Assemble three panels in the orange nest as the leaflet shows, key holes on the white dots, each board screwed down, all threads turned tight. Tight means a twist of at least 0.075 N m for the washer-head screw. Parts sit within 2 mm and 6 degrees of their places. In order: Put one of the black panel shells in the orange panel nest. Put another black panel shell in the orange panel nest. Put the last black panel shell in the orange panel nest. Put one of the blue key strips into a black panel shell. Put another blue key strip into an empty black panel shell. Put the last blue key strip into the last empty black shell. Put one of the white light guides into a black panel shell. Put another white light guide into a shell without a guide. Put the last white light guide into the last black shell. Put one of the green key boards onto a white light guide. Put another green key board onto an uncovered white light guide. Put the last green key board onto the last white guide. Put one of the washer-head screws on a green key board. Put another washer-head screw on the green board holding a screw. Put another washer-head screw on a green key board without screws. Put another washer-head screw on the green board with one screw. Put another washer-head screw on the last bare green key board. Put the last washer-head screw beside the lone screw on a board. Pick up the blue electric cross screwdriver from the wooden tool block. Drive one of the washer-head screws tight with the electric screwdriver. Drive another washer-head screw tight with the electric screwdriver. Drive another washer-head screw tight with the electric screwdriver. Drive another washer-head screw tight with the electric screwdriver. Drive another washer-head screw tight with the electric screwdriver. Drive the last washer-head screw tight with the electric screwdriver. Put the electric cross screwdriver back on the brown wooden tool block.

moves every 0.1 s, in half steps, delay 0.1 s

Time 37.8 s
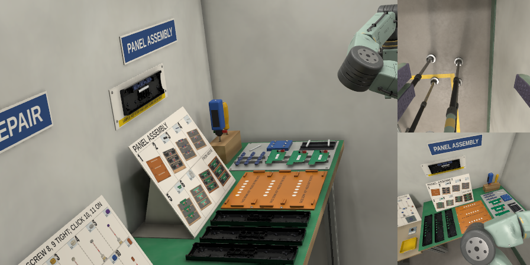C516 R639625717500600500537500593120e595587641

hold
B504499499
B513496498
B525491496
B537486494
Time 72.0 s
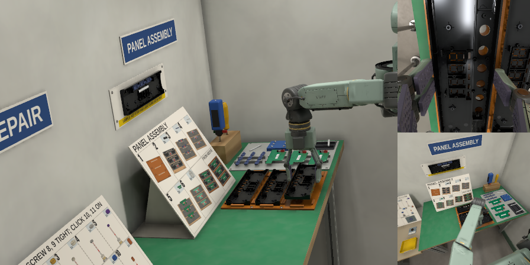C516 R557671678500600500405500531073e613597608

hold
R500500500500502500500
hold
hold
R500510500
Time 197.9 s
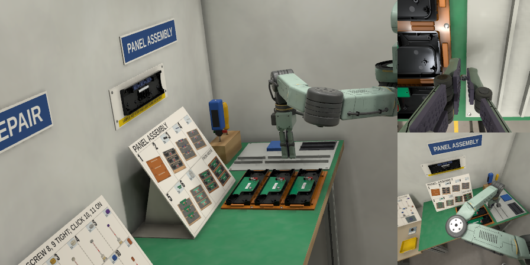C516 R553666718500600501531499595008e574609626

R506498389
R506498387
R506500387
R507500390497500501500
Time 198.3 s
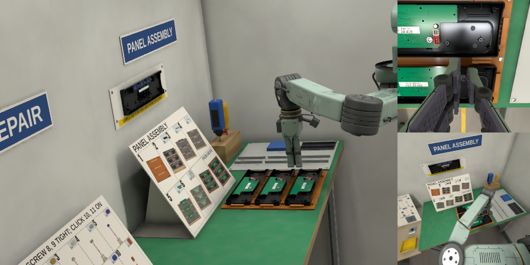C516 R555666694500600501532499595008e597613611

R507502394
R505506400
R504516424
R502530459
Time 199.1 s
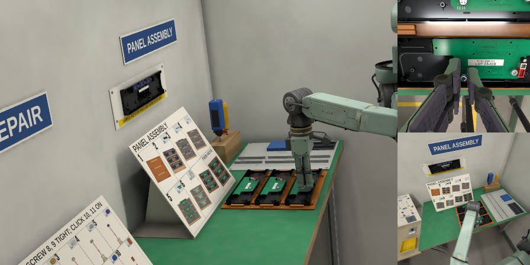C516 R556672669500600500532500595008e618620603

hold
hold
R500502500
R500506500499500502500
R500508500
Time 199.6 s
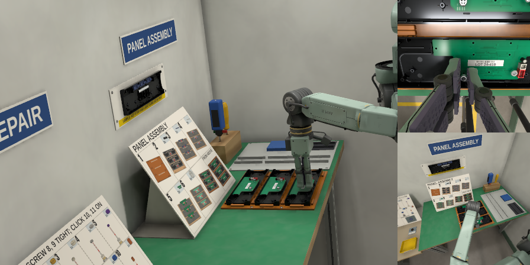C516 R556672669500600500532500595008e618620603

R500508500
hold
R500502500
hold
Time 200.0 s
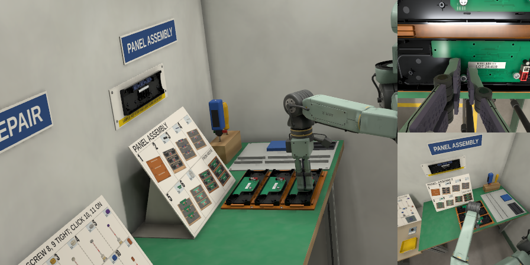C516 R556673669499600500532500595008e618620603

hold
R500500500500500500506
hold
hold
hold
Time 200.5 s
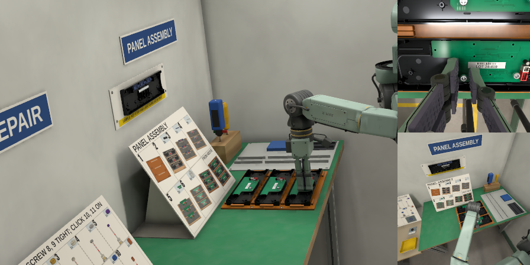C516 R556673669499600500532500595014e618620603

hold
hold
R500488500
R500468500
R492450516500492500500
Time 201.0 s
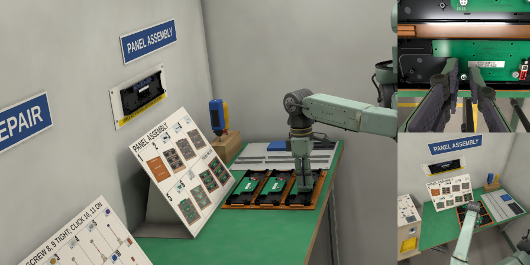C516 R556671669499600500532500595014e618620603

R480440546500480500500
R468436569500472500500
R462434582500468500500
R462438582500466500500
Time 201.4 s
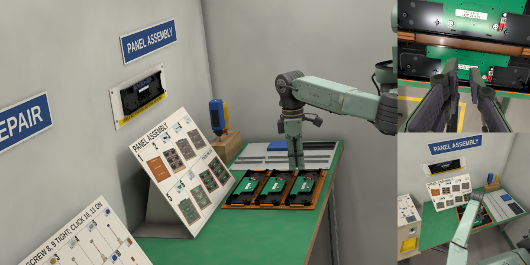C516 R550656682499600499513501599014e602607609

R459440583500466500500
R458442586503464499500
R455446587503464499500
R453452586502464501500
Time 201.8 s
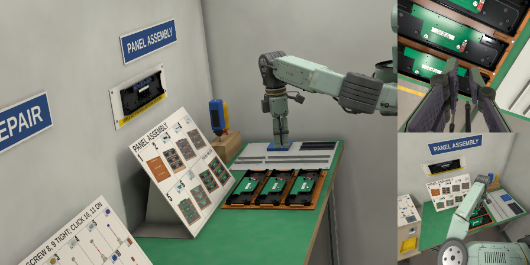C516 R541644700500600499487501599014e585595622

R452458588501462503500
R450460592502460501500
R449464591500462500500e433482585
R448468588500462500500e438494585
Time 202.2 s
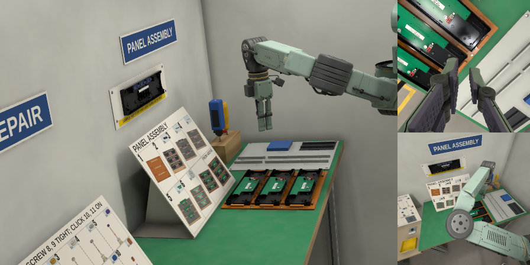C516 R530635719500600499460501591014e571587640

R447470590502462501500
R448470588501462503500
R446468592501460503500e459492598
R447470590501462503500e458508600
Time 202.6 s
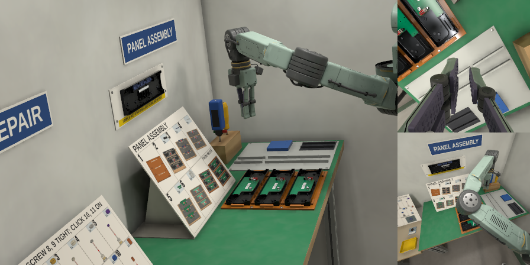C516 R519628739500600500435501576014e560584661

R445474589500462500500
R445472589499460502500
R448470588501462503500
R447470590501462503500
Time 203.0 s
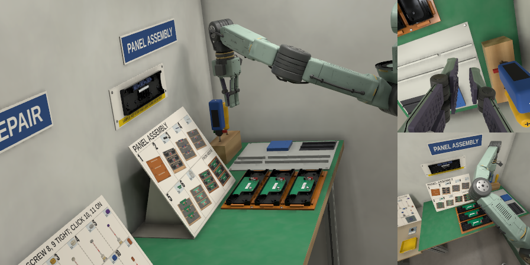C516 R507621759501600500416501554014e554584686

R448474584501464503500
R455478569501470503500
R466482550501478503500
R480492528499486502500
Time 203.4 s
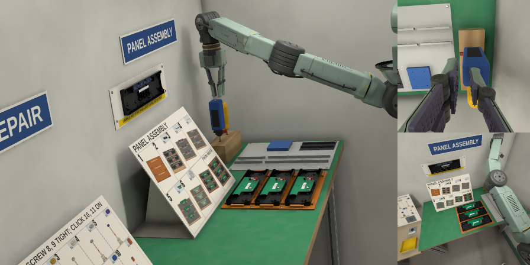C516 R499617773501600500406501535014e555584707

R490498511
hold
hold
R498500499
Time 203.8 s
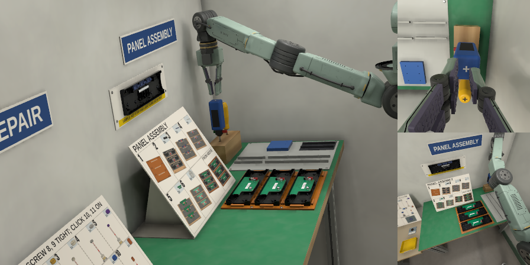C516 R497616775501600500405501531014e557585715

hold
hold
R500500500499500502540
hold
hold
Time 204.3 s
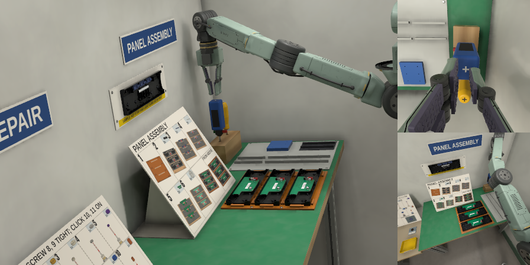C516 R497616775500600499405500531016e557585715

hold
hold
hold
hold
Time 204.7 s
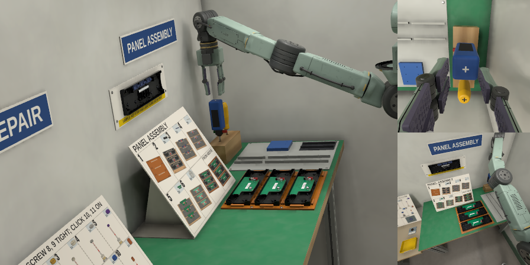C516 R497616775500600499405500531043e557585715

hold
hold
hold
R499510502500502500500
R498526508500504500500
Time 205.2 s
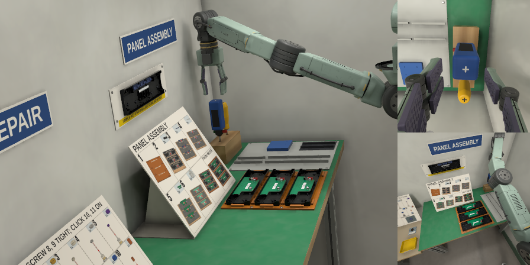C516 R497616775500600499405500532054e557585715

R497546510501506498500
R497562505
R497570501
R500574500
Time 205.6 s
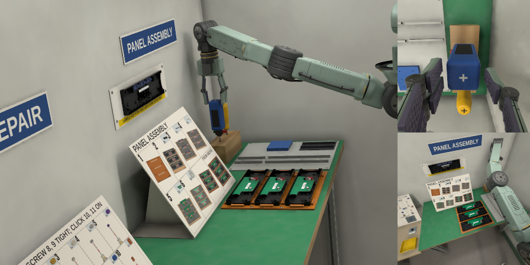C516 R496629777500600500406501534054e553590711

R500568500
R500556500
R500536500
R500516500
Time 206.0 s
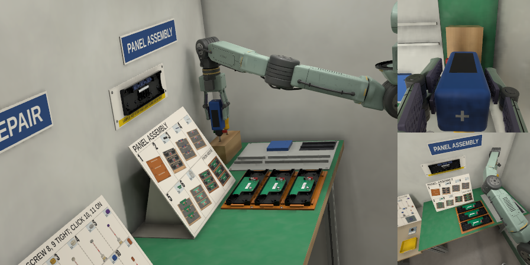C516 R496641777500600500406500534054e551595706

hold
hold
R500498500500500500460
R500498500500500500460
R500500500500500500460
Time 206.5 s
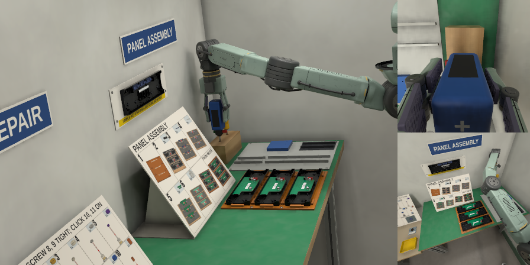C516 R496641777500600500406500534053e551595706

R500500500500500500460
R500500500500500500460
R500500500500500500490
R500500500500500500490
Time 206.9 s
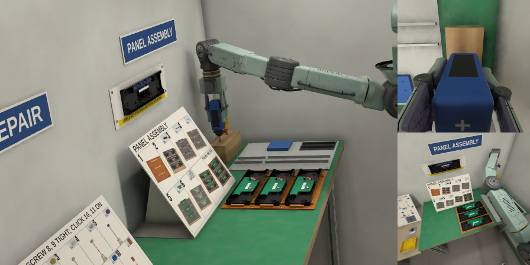C516 R496641777500600500406500534042e551595706

R500500500500500500490
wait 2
R500496500
R500478500
R500452500
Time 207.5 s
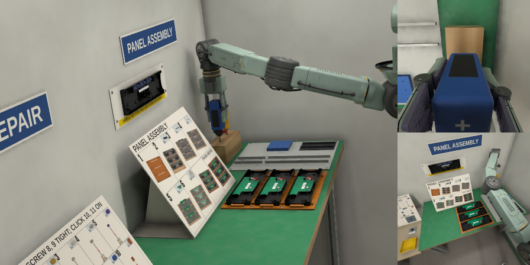C516 R496640777501600500406501534042e551595707

R502422501
R503406495
R511422465499500502500
R520450432
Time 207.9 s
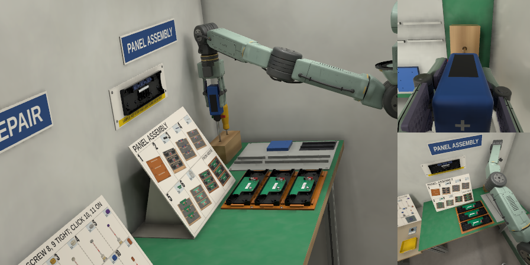C516 R498623774500600499406500534042e554587708

R525484408
R530504394501498498500
R532516393
R533516392
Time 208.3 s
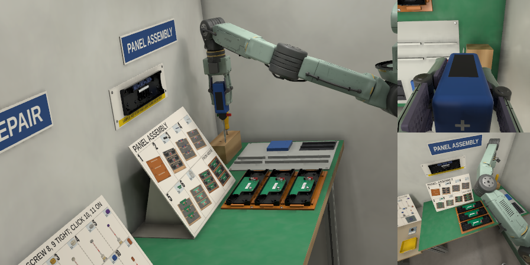C516 R504623753499600500406499534042e555584681

R532514393498498499500
R532516391
R534516390e541498395
R533514392e546500402
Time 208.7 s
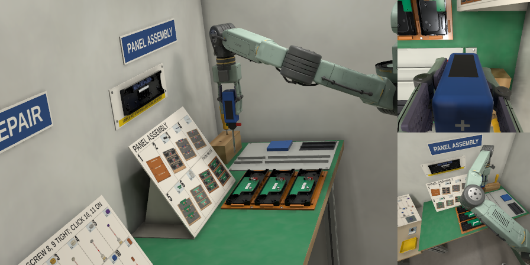C516 R510626733499600499406499533042e559583663

R532514393499498497500e548506408
R532516393e553510410
R532518395e555512416
R528520407e551514429
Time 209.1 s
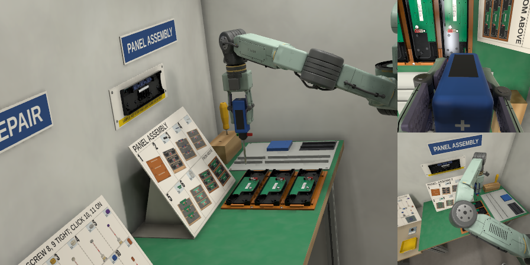C516 R518630707499600499405500532042e573585638

R518526440
R508532470
R502522492
hold
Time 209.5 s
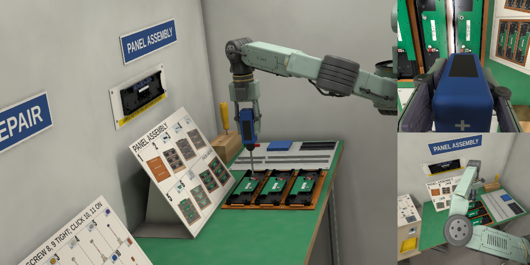C516 R520635699500600499405500532042e578588631

hold
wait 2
R502500501
R504506502
R504512502
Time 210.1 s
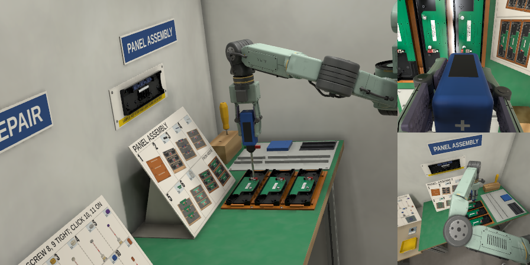C516 R520636699500600499405500532042e578588631

R502512501500502500500
R500512500
R500512500
R500514500
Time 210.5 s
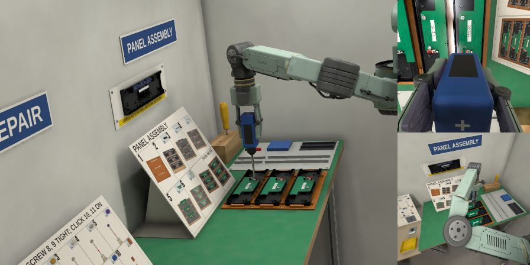C516 R521637699500600499406500533042e578589631

R498514499500502500500
hold
R500516500
hold
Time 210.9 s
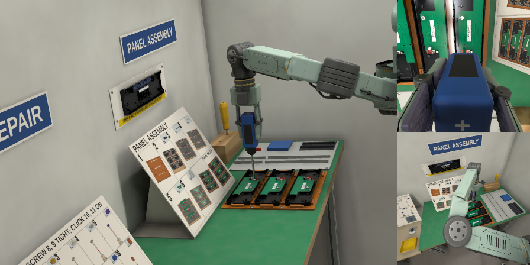C516 R521638699499600499406500534042e578589631

R498514499500502500500
R498514499
hold
R500514500
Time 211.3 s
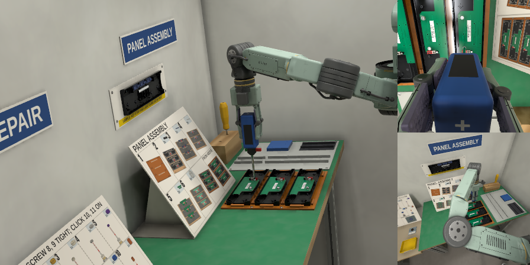C516 R521638699499600499406500534042e578589631

R498514499500502500500
R498514499
hold
R500516500
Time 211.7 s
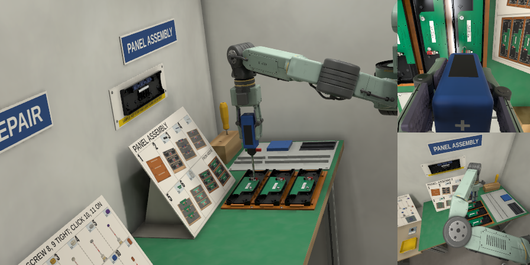C516 R521638699499600499406500535042e578590631

R500514500500502500500
R498514499
R498514499
hold
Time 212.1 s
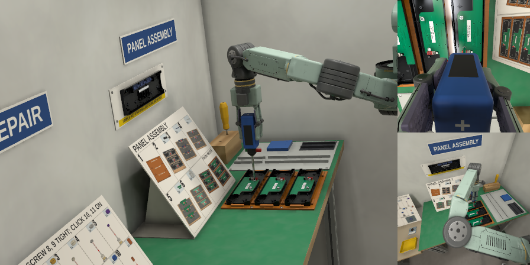C516 R521638699499600499407500536042e578590631

R500514500500502500500
R498514499
R498516499
hold
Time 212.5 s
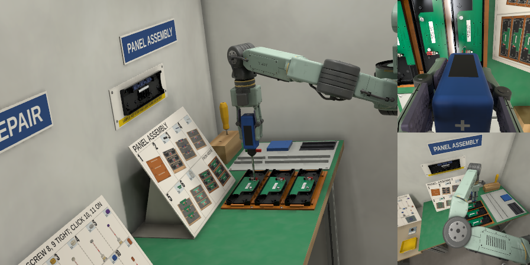C516 R521638699499600499407500537042e578590631

R500514500500502500500
R499516502498504499500
R497500501500500500500
R498500499
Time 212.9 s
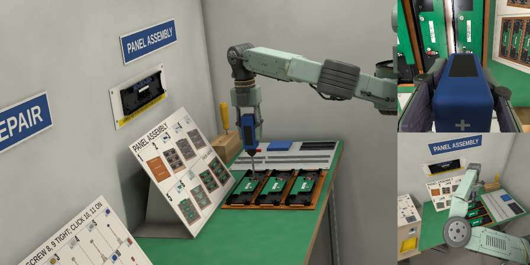C516 R521638699500600499406500534042e578590630

hold
hold
hold
R499500502500488500500
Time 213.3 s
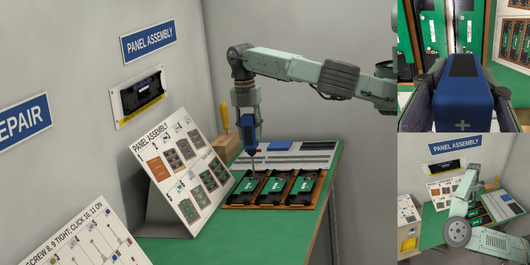C516 R521638699500600500406500533042e578590630

R499500502500472500500
R500500500500464500500
R500500500500466500500
R500500500499478502500
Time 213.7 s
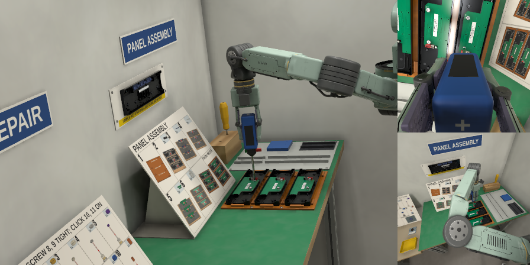C516 R521638699500600499400500509042e579587631

hold
R500500500
hold
R500496500
R500480500
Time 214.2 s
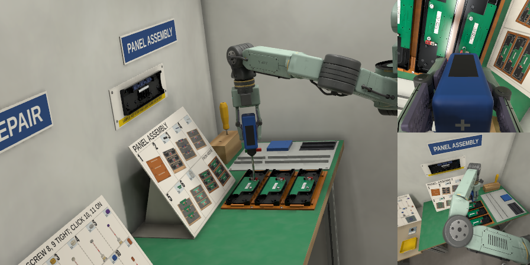C516 R521638699500600499400500506042e579587631

R505460498500502500500
R538462485501514498500
R573476474501530498500
R588488470501536498500
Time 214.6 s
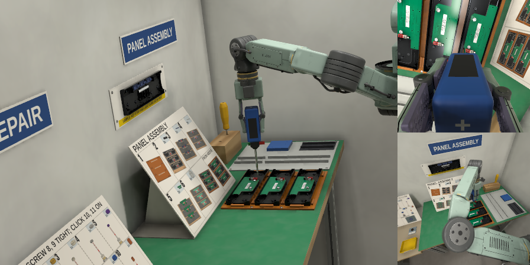C516 R528632697500600500401500517042e584585627

R581498471499534497500
R554516482499522497500
R528528489501512498500
R511520496
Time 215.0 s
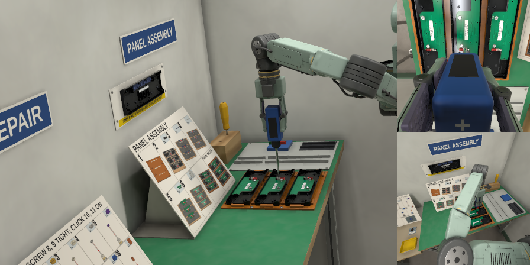C516 R540634693500600499406500533042e591588621

R503506499
hold
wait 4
R499498502
hold
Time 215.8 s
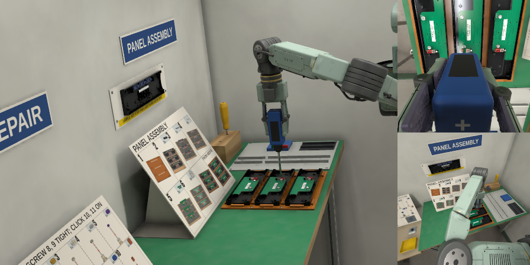C516 R541636692500600500406501534042e592590620

hold
hold
R500498496500504500500
R501500494500506500500
hold
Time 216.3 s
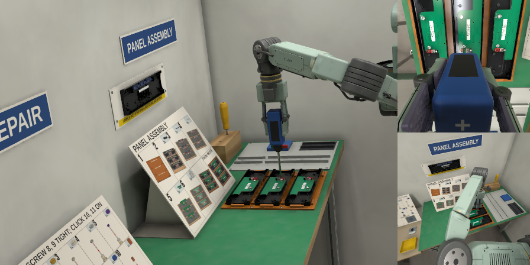C516 R541636692501600500407501536042e592591619

hold
hold
R500500500500502500500
R500506500500504500500
R500512500500506500500
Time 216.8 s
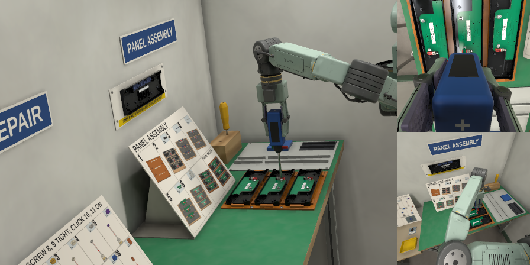C516 R541637692501600500407501538042e592591619

R500514500
R500514500
R500514500500502500500
hold
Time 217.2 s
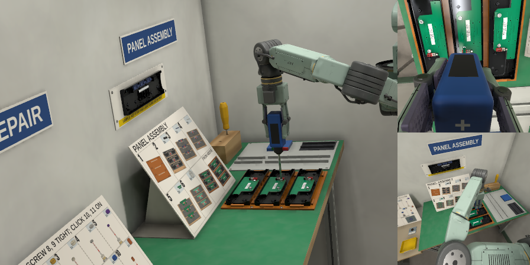C516 R541637692500600500408500540042e592592619

hold
hold
R498514499500502500500
hold
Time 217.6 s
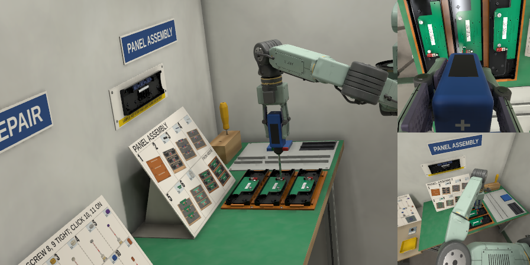C516 R541637692500600500409500541042e592592619

R500512500
R500512500
hold
R498512499500502500500
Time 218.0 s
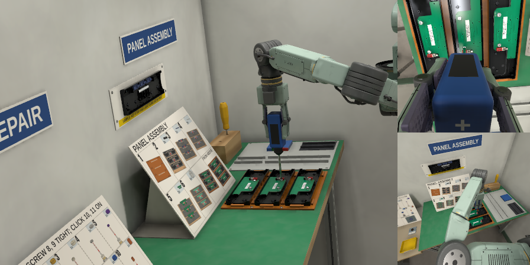C516 R541638692500600500409500541042e592592619

hold
R500514500
hold
R500512500500502500500
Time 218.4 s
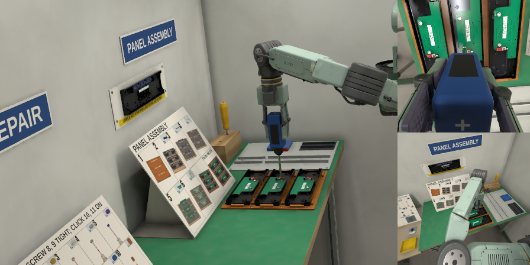C516 R541638692500600500409500542042e591593619

hold
R498512499
hold
R500514500500502500500
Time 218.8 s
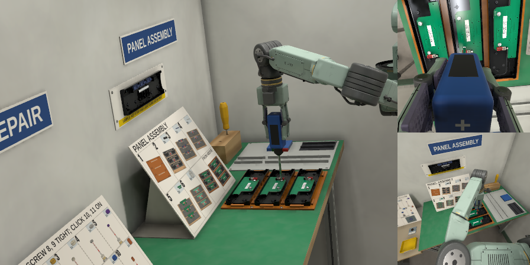C516 R541638692500600500410500543042e591593619

hold
hold
hold
R497512501500502500500
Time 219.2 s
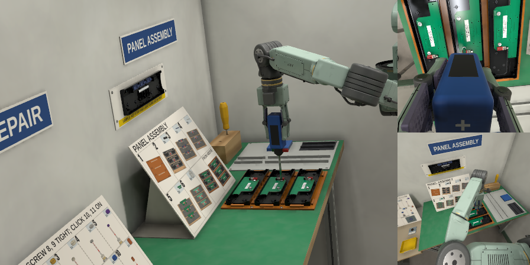C516 R541638692500600500410500543042e591593619

hold
R498512499500502500500
R500512500
R500514500
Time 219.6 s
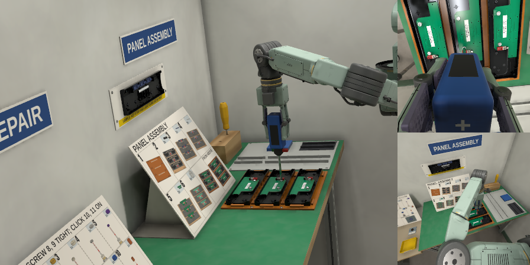C516 R541638692501600500410501544042e591593619

R500514500500502500500
R498514499500504500500
hold
R498500499500500500500
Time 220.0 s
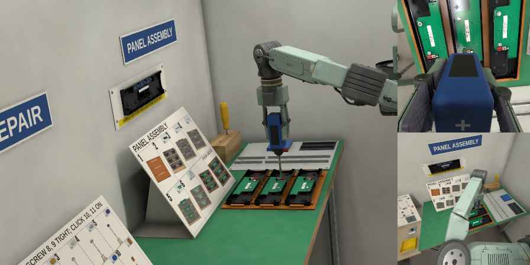C516 R541638692501600500410501543042e591593619

hold
hold
hold
R499500502
